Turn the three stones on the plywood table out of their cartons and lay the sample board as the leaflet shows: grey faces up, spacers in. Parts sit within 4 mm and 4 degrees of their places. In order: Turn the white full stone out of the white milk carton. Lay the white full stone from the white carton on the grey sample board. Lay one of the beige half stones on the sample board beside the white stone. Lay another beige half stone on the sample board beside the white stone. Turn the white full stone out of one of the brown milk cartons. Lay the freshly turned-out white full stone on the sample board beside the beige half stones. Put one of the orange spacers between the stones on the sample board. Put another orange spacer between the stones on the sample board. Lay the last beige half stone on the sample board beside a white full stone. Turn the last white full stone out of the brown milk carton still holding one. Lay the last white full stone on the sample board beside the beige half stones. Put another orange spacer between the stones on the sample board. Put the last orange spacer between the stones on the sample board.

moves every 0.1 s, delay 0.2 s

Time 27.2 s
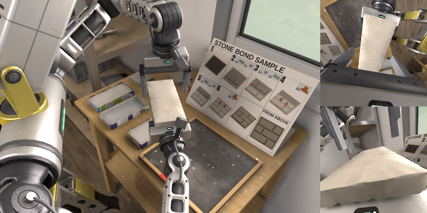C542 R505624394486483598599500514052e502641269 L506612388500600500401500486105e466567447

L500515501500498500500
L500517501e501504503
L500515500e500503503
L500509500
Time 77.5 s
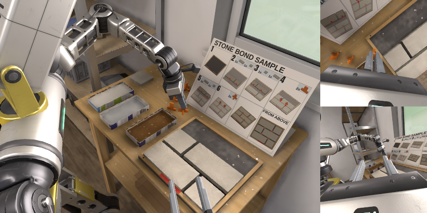C542 R516627326486484598599500515052e469620228 L527659423534594494481500402006e452589468

L511503437499519500500
L510504438500519500500e535502464
L510504438500519500500e532504462
L511504438500519499500e530508459
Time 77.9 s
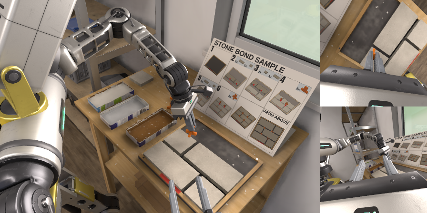C542 R516627326486484598599500515052e469620228 L532661391529594483450500414006e473589451

L510506442500518499500e525509460
L506512460499513500500
L503517479499507500500
L502512493
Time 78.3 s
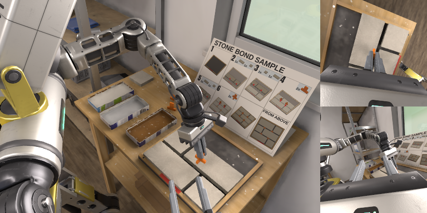C542 R516627326486484598599500515052e469620228 L536663368524594477430501429006e483592437

L501504499
hold
hold
hold
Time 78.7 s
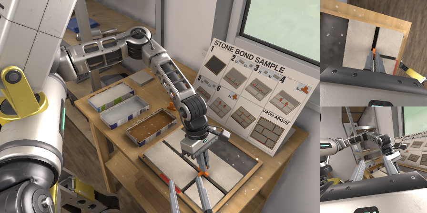C542 R516627326486484598599500515052e469620228 L537668362523594475425500434006e485596433

hold
L500500500
L500502500
L500503501
L500505501
L500505500
L500506500
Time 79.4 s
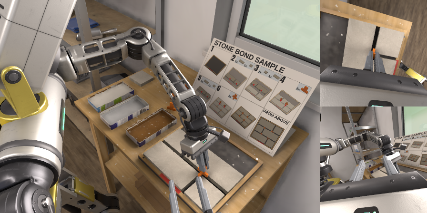C542 R516627326486484598599500515052e469620228 L537669362523594475425500433006e485596433

L500506500
L500506500
L500506500
L500506500
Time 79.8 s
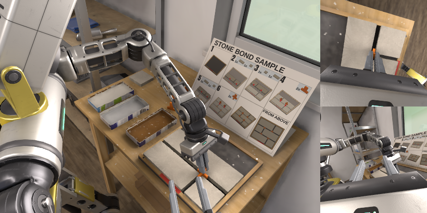C542 R516627326486484598599500515052e469620228 L537671362523594475425500433006e486598433

L500505500
hold
L500501500500500500515
L500500500500500500511
